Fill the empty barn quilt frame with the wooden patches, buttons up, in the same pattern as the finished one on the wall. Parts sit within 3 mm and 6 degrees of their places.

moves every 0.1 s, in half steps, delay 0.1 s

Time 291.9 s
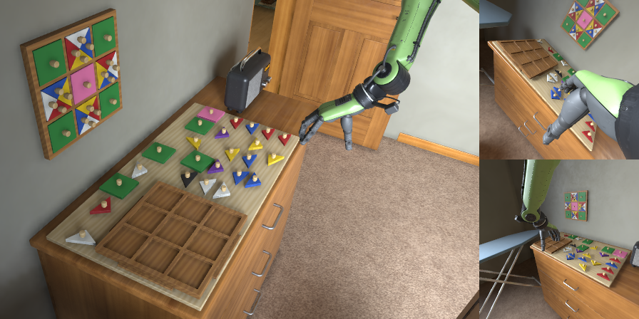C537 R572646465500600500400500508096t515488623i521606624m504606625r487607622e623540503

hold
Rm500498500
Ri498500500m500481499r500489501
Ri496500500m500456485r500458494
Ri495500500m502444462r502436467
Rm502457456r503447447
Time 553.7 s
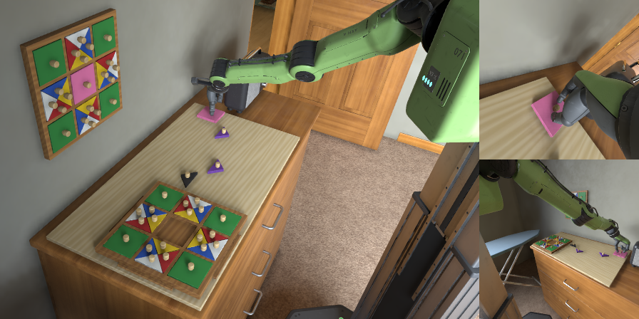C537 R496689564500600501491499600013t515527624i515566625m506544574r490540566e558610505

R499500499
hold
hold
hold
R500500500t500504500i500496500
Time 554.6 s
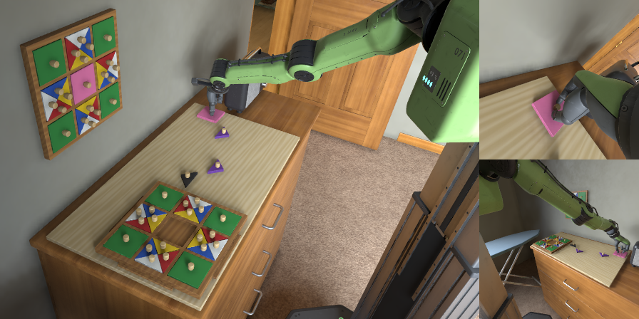C537 R496690564500600500491500600007t515531624i515563625m506544574r490540566e557609505

Ri500495500
Rt500503500i500495500
R500498500t500503500i500499500
R500492500501500499500t500501500i500498499r500500499
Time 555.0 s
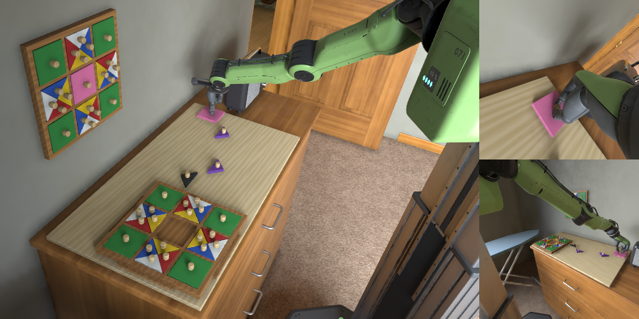C537 R496690564500600500491500600004t515533624i516559626m506544574r490540566e557609505

R499480499503500497500m500499499r500500498
R496458496507500496500m500499498
R494444486509498494500
R486450457507486493500t500503500i500498500m500500498
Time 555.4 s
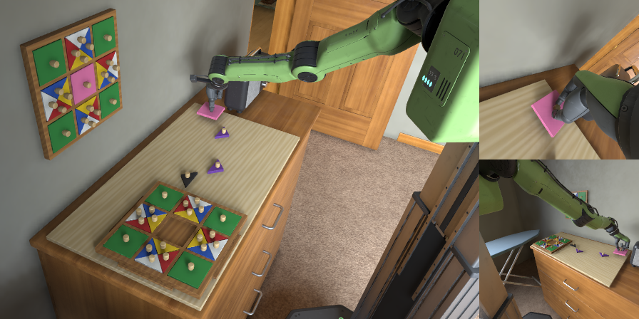C537 R495684563502600503491497600004t515532624i516559625m506543573r490540564e560610507

R475468429503472492500
R471486408499464493500
R472494404497462494500t501502499r500501499
R477500399496462496500
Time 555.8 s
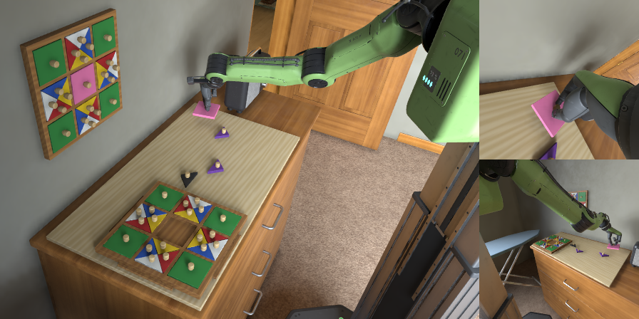C537 R491678549506600506472496596003t515533625i516559626m506544571r490540564e566614507

R479500399496462496500
R485502397496462496500
R489502398496460496500
R494502394496460499500
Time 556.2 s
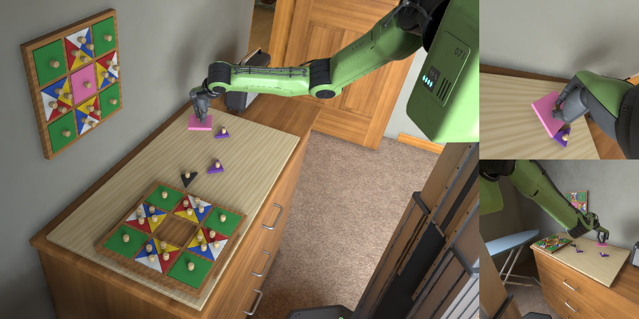C537 R488678529508600506447499585003t515533624i516559626m506544571r490541563e571620503

R498502395494462500500
R502502394494462500500
R506502393494462500500
R511502394496462501500
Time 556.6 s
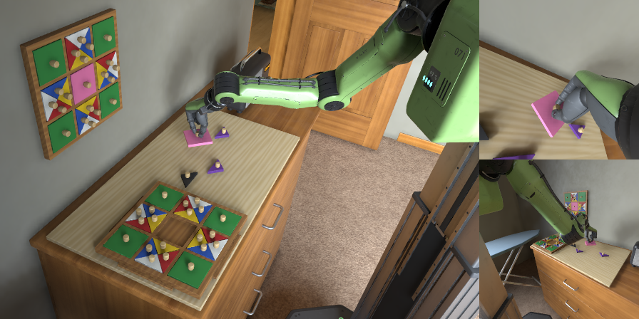C537 R488678508506600505426501567003t515533624i516559626m506544571r490541563e577625498

R515502395494462503500
R519502400496462504500
R520500404496464504500
R520500418497470506500
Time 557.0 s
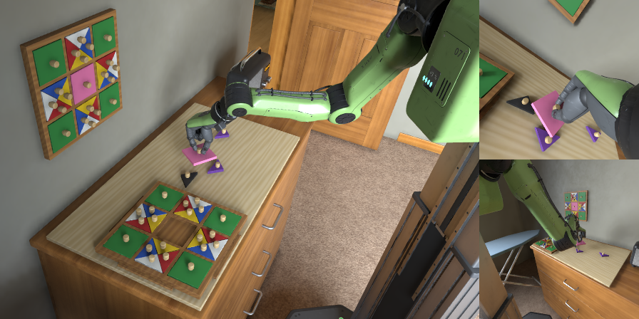C537 R491678487503600504410501545003t515533624i516559626m506544571r490541563e584631492

R519502434497476506500
R513502456499484504500
R509502472499490501500
hold
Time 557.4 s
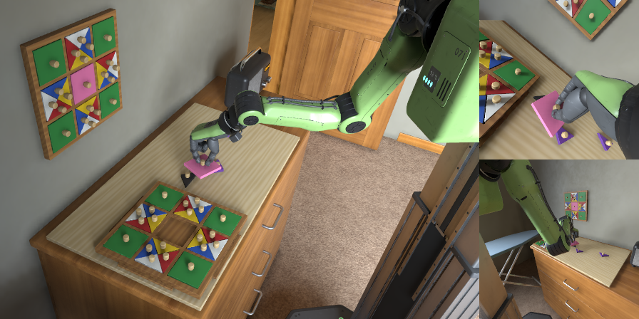C537 R495678476500600502405499530003t515533624i516559626m506544571r490541563e590634487

R501502493
hold
hold
hold
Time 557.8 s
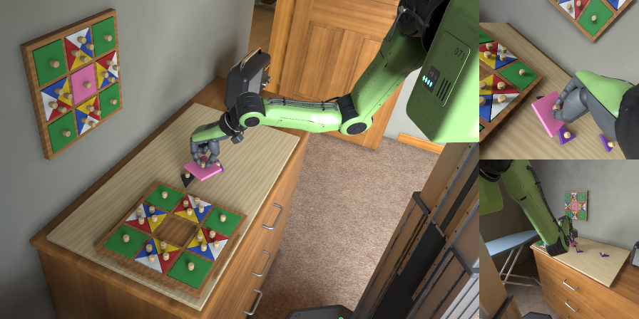C537 R495678474500600502404499529003t515533624i516559626m506544571r490541563e590634485

B500500508
B500500523
B500500541
R499500496 B500500555
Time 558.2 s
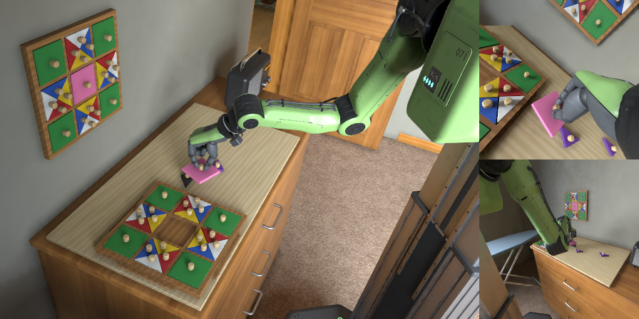C537 R493678469499600502403499525003t515533624i516559626m506544571r490541563e589634485

R499498496500498500500 B500500566
R499498496 B500500572
B500500575
B500500572
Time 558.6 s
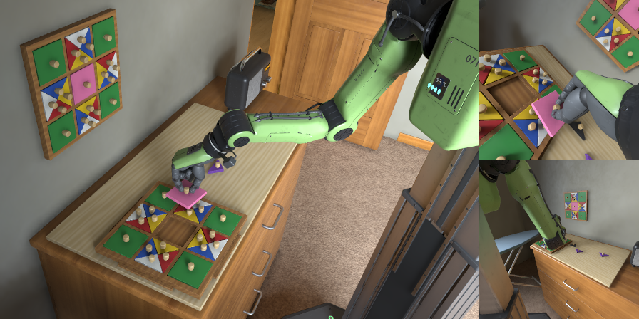C537 R486678443499600502400499506003t515533624i516559626m506544571r490541563e578635477

B500500566
B500500554
B500500541
R500500503t499502499i501497499 B500500524
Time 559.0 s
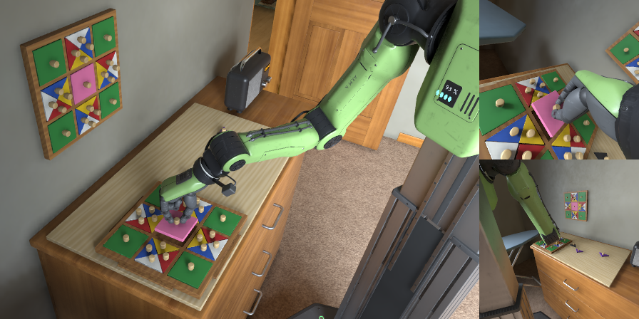C537 R484678417499600502401499488003t515533624i516559626m506544571r490541563e568635466

hold
R501500504
hold
hold
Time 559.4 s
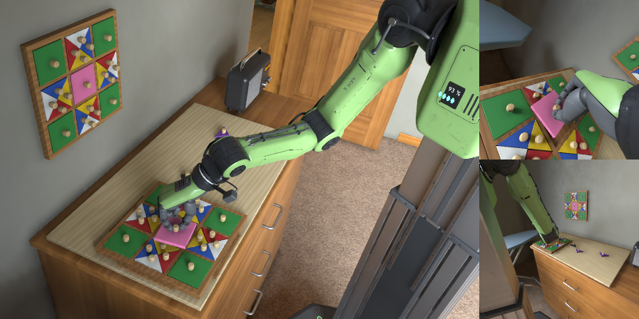C537 R484678414499600502401499486003t514532624i516558626m506544571r490541563e566634464

hold
R500500506500502500500
R500500514500506500500
R498500530499512499500
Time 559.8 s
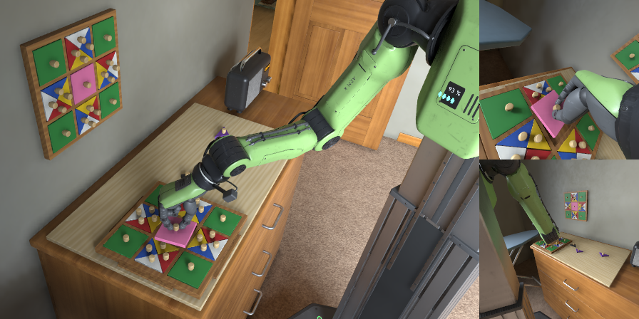C537 R484678415498600502401499487003t514532624i516558626m506544571r490541563e566634464

R498502538497516500500
R498508538497516500500t501502500
R497512531497514500500
R498516518499508499500
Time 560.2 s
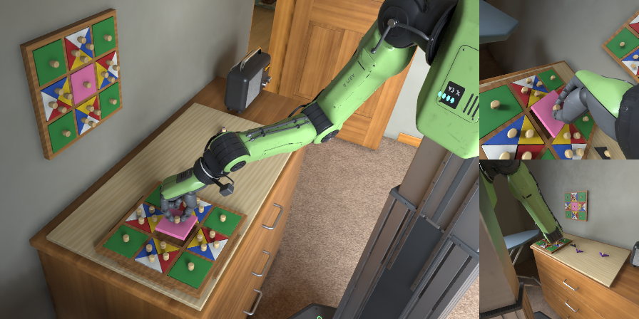C537 R483679422499600500400499497003t514532624i516558626m506544571r490541563e566633470

R500514508
hold
R500502500
hold
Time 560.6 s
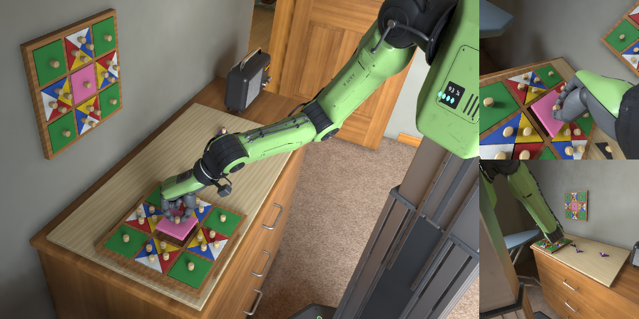C537 R483681423499600500400499500003t515532624i516558626m506544571r490541563e566632471

hold
hold
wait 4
R499506496501498499500
R499514493503496497500
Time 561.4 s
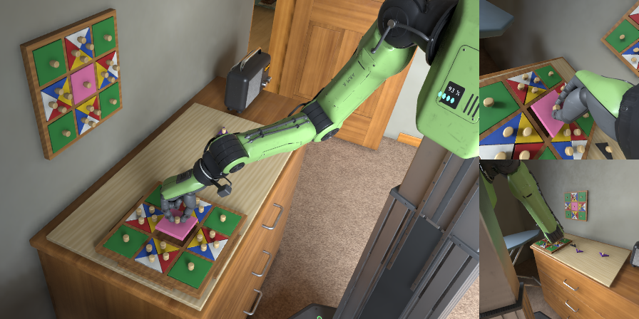C537 R483681423499600500400499499003t515532624i516558626m506544571r490541563e566632471

R499520493
R500522497500500497500
R501520501
R501514501
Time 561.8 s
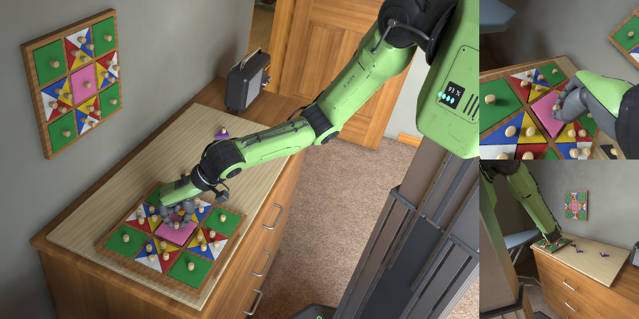C537 R483686422502600500400502498003t515532624i516558626m506544571r490541563e566633468

R500508500
hold
hold
hold
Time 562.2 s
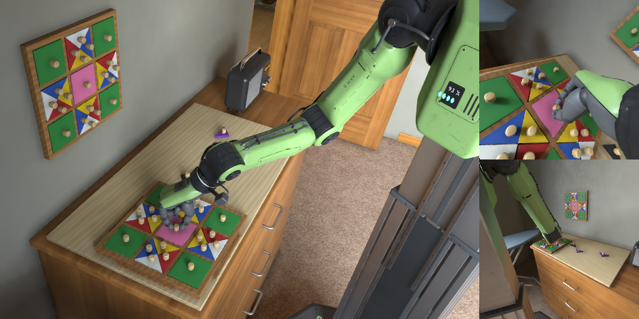C537 R483687423502600500400502498003t515532624i516558626m506544571r490541563e566633468

hold
Rt501501500i500499500
R500498500t501500500i500499500
Rt500498500i500502500
R501496499t500497500i500503500
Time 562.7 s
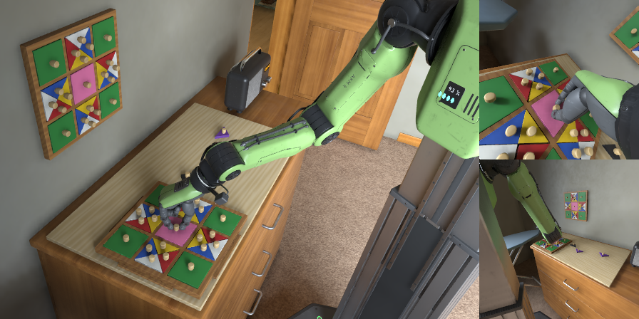C537 R483687423502600500400502498004t515532624i516558626m506544571r490541563e566633468

R501490499t500496500i500504500
R501478499t500492500i499510500m500500501r500500501
R507456493501498501500t500485500i499517500m500500502r500499502
R516440479501496501500t500479500i499523500
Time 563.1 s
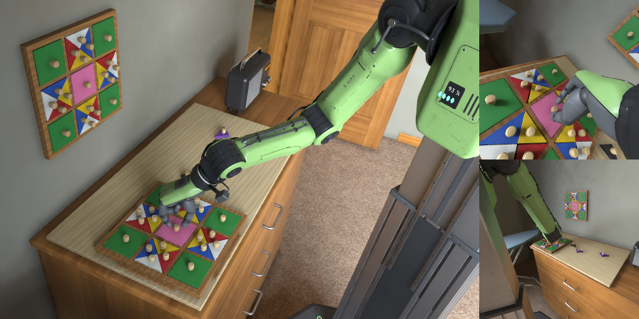C537 R483682422501600501400501498018t515523625i516568626m506544572r490541564e566633469

R534440455501488499500t500479500i499522500m500500502
R551450435499480496500t500486500r500500501
R561458425497476494500
R564460423497474494500
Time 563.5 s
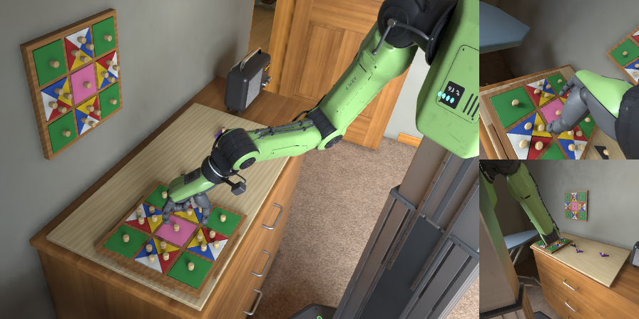C537 R491672413502600501401502488048t515504625i515589626m506543574r490540565e568634466

R566458424497472494500
R566456427496472496500
R566456433496472496500
R563458438494474497500
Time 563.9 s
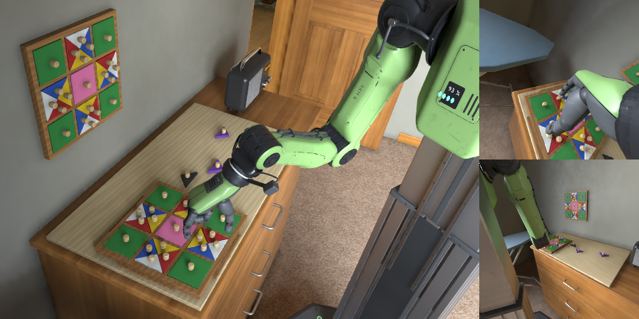C537 R504663398505600499405505469049t515502625i515590626m506543574r490540566e575638455

R554464449494476497500
R546472461496480499500
R531480475497486500500
R520488483497492500500
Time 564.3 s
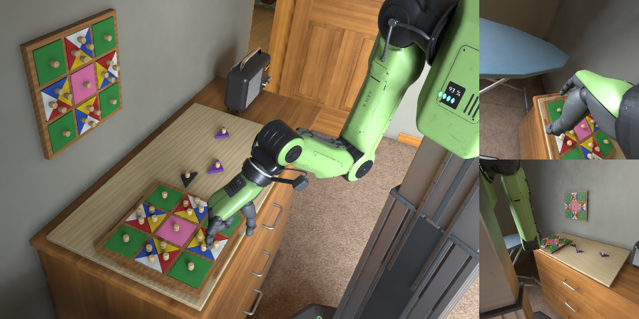C537 R514656389507600497411505454049t515502625i515590626m506543574r490540566e582640445

R509494492
hold
hold
hold
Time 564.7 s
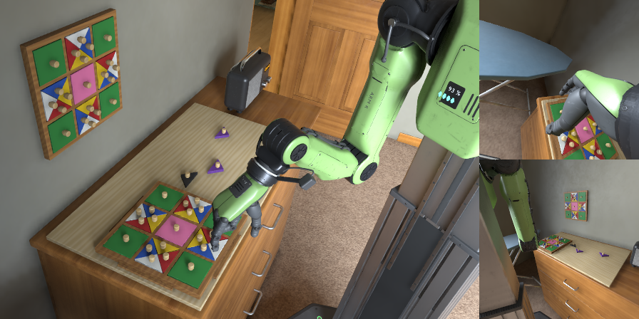C537 R516655388507600496412504452049t515502625i515590626m506543574r490540566e584640442

hold
hold
hold
hold
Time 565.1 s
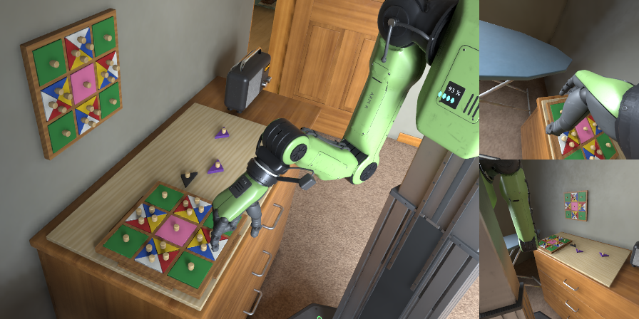C537 R516655388507600496412504452049t515502625i515590626m506543574r490540566e584640442

hold
hold
hold
hold
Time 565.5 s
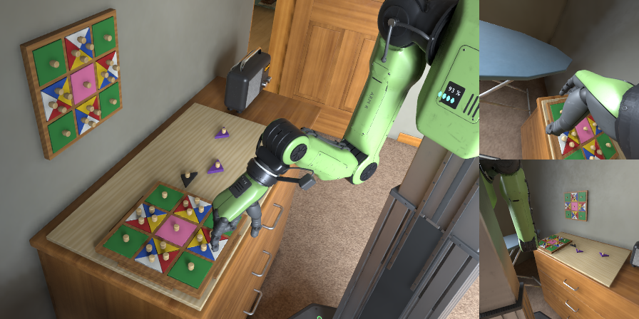C537 R516655388507600496412504452049t515502625i515590626m506543574r490540566e584640442

done
